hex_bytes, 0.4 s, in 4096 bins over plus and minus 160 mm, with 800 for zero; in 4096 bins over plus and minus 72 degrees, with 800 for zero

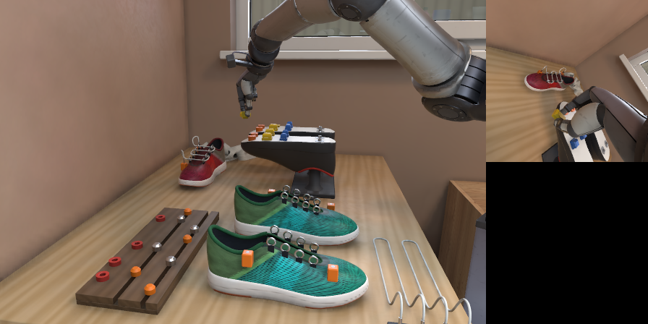R 7 145 986, 0 100 0, -35 0 94, 3, tips 13 28 104, 13 48 105, 5 38 53, -8 36 47. Base. Camera 382, 0 27 96, 100 0 0

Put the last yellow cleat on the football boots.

49DC7A8258027FF982FFF800800800800800800800800800800800800800800800
